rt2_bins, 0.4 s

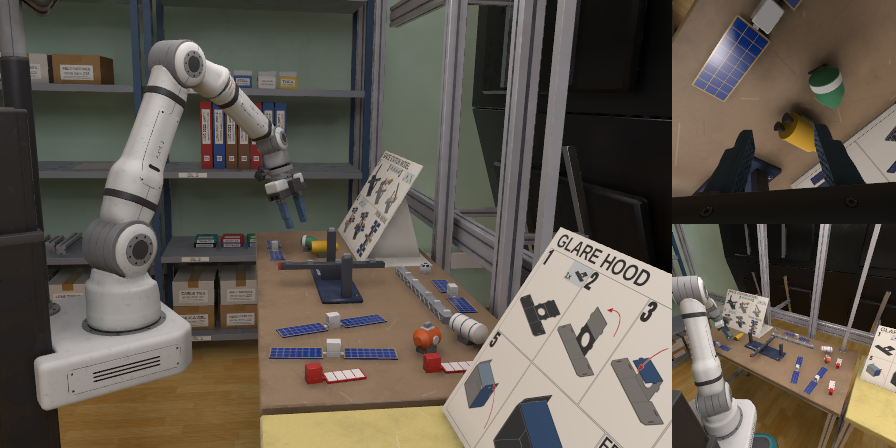R 571 128 98, 22 -22 -95, 94 31 14, 50. Base. Camera -297 -1170 429, 60 77 -21, 79 -61 2

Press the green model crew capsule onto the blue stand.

0 148 150 124 115 148 199 138 128 128 128
